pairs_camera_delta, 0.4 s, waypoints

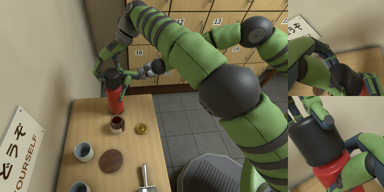R -141 -9 725, -54 84 -2, -83 -53 18, 71, tips 15 -2 148, 23 83 144, 6 85 144. L -130 -94 639, -4 62 78, 85 -39 36, 74, tips 15 2 145, 23 -87 144, 6 -87 145. Camera 720, 5 -62 -78

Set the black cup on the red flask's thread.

R: position x=+0 y=+0 z=+0 rotation rx=-0.1 ry=+0.0 rz=+0.0 grip=-15 thumb thumb_x=+1 thumb_y=+31 thumb_z=+2 index index_x=-2 index_y=-27 index_z=-6 middle middle_x=+0 middle_y=-17 middle_z=-4 | L: position x=-1 y=+6 z=+9 grip=-15 thumb thumb_x=+2 thumb_y=-32 thumb_z=+3 index index_x=-2 index_y=+28 index_z=-5 middle middle_x=+0 middle_y=+15 middle_z=-3
